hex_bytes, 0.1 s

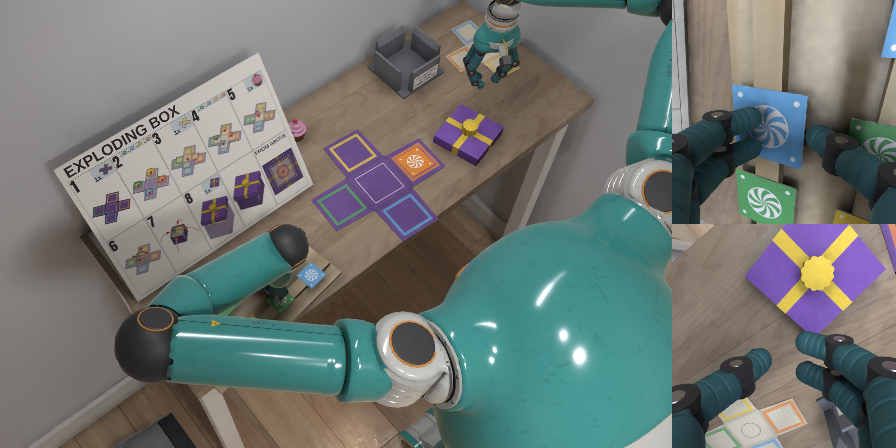R 308 1111 1035, 1 100 -1, -99 1 -15, 16, tips 0 -17 145, 12 16 146, -12 16 146. L -148 1206 624, -29 92 25, 68 38 -62, 30, tips 0 24 146, 12 -23 146, -12 -23 146. Base. Camera 2021, 0 85 52, 100 0 0

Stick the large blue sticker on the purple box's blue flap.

800800800800800800DEA8008008008008008008008008007FD7F180F800800800C2C800800800800800800800800800800800800
